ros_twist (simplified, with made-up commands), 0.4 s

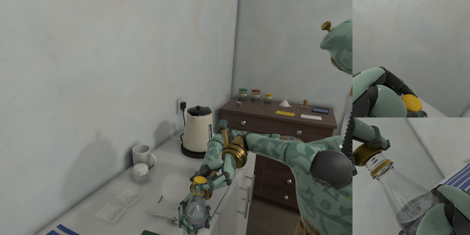R 482 11 134, -5 99 -13, 100 5 4, 19, tips 10 23 100, 14 57 102, 3 53 102. L 485 -14 238, 95 -4 -30, -4 -100 0, 9, tips 13 -24 104, 14 -52 104, 5 -37 53. Camera 634 384 552, -23 -91 -34, -97 25 -1

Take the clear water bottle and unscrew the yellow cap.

right_twist: {linear: {x: 0.000, y: 0.000, z: 0.000}, angular: {x: 0.00, y: 0.00, z: 0.00}}
right_gripper: {position: 0.005}
right_thumb: {thumb_x: 0.000, thumb_y: 0.000, thumb_z: 0.000}
right_index: {index_x: 0.000, index_y: 0.000, index_z: 0.000}
right_middle: {middle_x: 0.000, middle_y: 0.000, middle_z: 0.000}
left_twist: {linear: {x: 0.000, y: 0.001, z: 0.010}, angular: {x: 0.00, y: 0.00, z: 0.00}}
left_gripper: {position: 0.000}
left_thumb: {thumb_x: 0.000, thumb_y: 0.000, thumb_z: 0.000}
left_index: {index_x: 0.000, index_y: 0.000, index_z: 0.000}
left_middle: {middle_x: 0.000, middle_y: -0.002, middle_z: -0.003}
